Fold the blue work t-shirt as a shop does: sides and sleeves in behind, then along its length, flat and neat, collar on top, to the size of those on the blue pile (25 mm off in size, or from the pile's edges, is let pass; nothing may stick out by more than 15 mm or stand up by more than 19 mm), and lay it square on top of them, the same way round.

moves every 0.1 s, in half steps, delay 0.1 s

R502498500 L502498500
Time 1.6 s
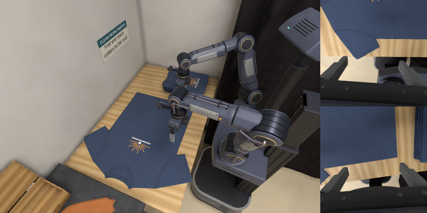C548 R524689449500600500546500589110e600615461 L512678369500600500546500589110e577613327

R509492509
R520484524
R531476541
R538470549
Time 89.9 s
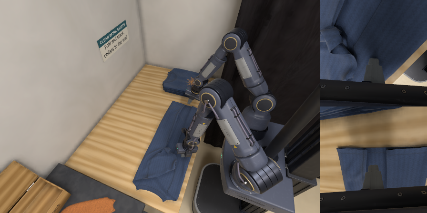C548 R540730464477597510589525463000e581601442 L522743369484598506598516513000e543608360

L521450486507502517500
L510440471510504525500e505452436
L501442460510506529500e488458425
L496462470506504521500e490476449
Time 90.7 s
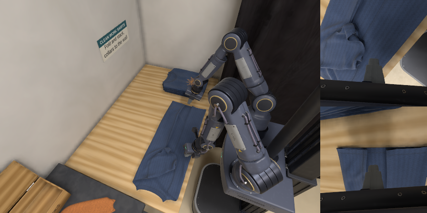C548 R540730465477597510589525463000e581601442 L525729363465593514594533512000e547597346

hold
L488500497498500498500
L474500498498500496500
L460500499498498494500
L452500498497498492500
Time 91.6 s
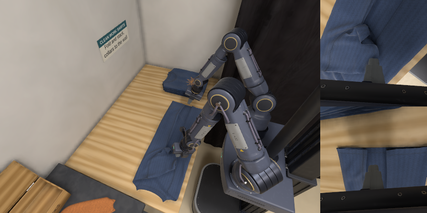C548 R540730464476597510589525463000e581601442 L511730363474596510596525512000e547598348

L440504501495498488500
L442508501497498490500
L448522504498498494500
L454538502
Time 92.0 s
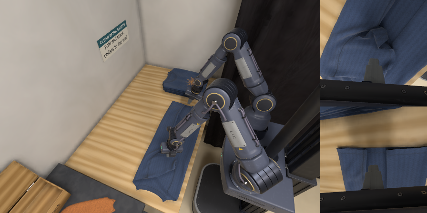C548 R540730464476597510589525463000e581601442 L499731363482598507598517512000e543603353

L470546502e461544517
L486544501e467538511
L498536502
L502530500
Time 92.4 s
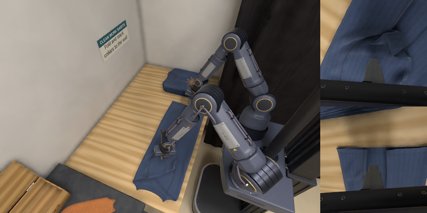C548 R540730464476597510589525463000e581601442 L491740364484599506598515513000e536612356

L506516504
L509504507
L513498511
L517498511
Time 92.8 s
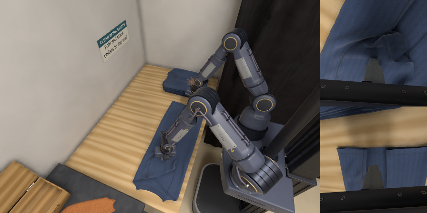C548 R540730464476597510589525463000e581601442 L491744365484598507598515513000e533614357

L519500512
L519500514
L521500514
L521498516
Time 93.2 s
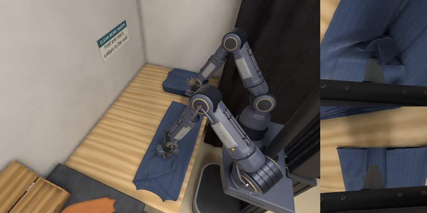C548 R540730464476597510589525463000e581601442 L495744368484598507598515513000e536614359

L523498518
L523498518
L525500518
L525500518
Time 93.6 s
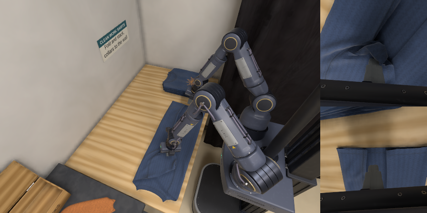C548 R540730464477597510589525463000e581601442 L499744372484598507598515513000e539614362

L525500518
L525500518
L525500518
L525498518
